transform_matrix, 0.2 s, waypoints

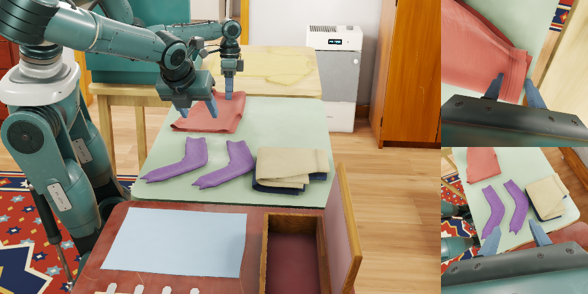R 357 -237 934, 28 51 -81, 94 -33 12, 59. L 454 350 756, -1 -12 -99, 13 98 -12, 45. Base. Camera 360 -1423 1414, 3 90 -43, 100 -4 0
right matrix: 0.213 0.935 0.283 0.357 0.792 -0.335 0.510 -0.237 0.572 0.116 -0.812 0.934; gripper: 0.059
left matrix: -0.991 0.134 -0.012 0.454 0.135 0.983 -0.122 0.350 -0.005 -0.122 -0.992 0.756; gripper: 0.045
base: 0.000 0.000 0.000

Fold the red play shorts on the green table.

right matrix: 0.213 0.935 0.283 0.357 0.793 -0.335 0.510 -0.237 0.571 0.115 -0.813 0.934
left matrix: -0.990 0.138 -0.023 0.453 0.140 0.978 -0.155 0.345 0.001 -0.157 -0.988 0.752; gripper: 0.037
